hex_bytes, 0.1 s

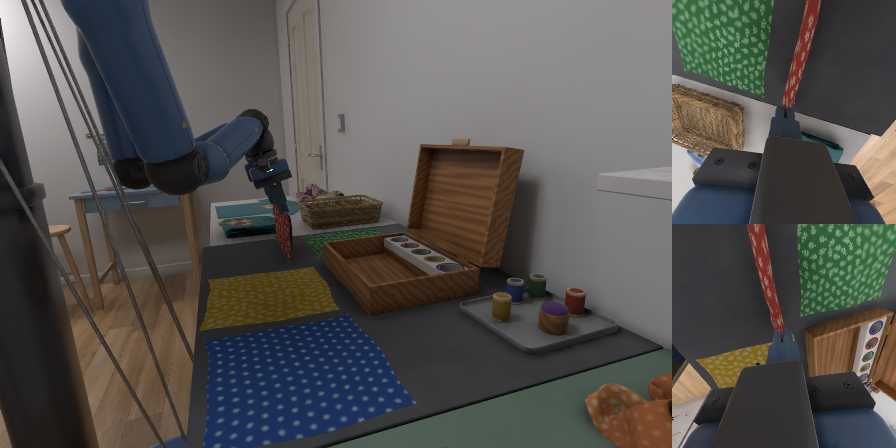R -148 190 971, 25 97 8, 92 -26 29, 2. L -200 190 1132, 25 97 8, -92 26 -30, 2. Base. Camera 332, -1 24 97, 100 4 0

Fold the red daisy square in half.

800800800800800800FFF800800800800800800FFF800800800
